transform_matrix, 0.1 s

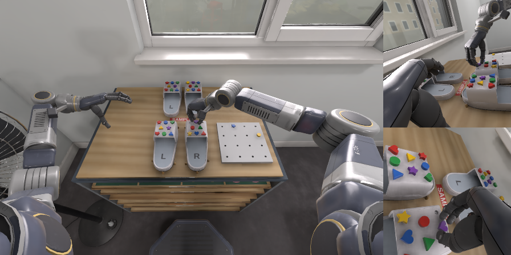R 559 -21 97, 1 1 -100, 65 76 1, 18, tips 15 30 125, 24 64 126, 6 63 125, -9 40 66, -22 39 59. L 543 298 156, -8 -65 -76, -52 68 -53, 96, tips 15 23 117, 21 -116 118, 4 -117 119, -12 -117 115, -28 -114 95. Base. Head 0 52. Camera 109 1 622, 61 0 -79, 0 -100 0
right matrix: -0.759 0.651 0.007 0.559 0.651 0.759 0.008 -0.021 0.000 0.011 -1.000 0.097; gripper: 0.018; thumb: 0.015 0.030 0.125; index: 0.024 0.064 0.126; middle: 0.006 0.063 0.125; ring: -0.009 0.040 0.066; little: -0.022 0.039 0.059
left matrix: -0.852 -0.517 -0.078 0.543 -0.350 0.676 -0.649 0.298 0.389 -0.525 -0.757 0.156; gripper: 0.096; thumb: 0.015 0.023 0.117; index: 0.021 -0.116 0.118; middle: 0.004 -0.117 0.119; ring: -0.012 -0.117 0.115; little: -0.028 -0.114 0.095
base: 0.000 0.000 0.000
head: -0.003 0.906

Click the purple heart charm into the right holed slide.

right matrix: -0.759 0.651 0.007 0.560 0.651 0.759 0.008 -0.021 0.000 0.011 -1.000 0.109; index: 0.024 0.063 0.126; little: -0.021 0.039 0.060
left matrix: -0.852 -0.517 -0.079 0.543 -0.351 0.676 -0.648 0.298 0.389 -0.525 -0.757 0.156; index: 0.021 -0.117 0.117
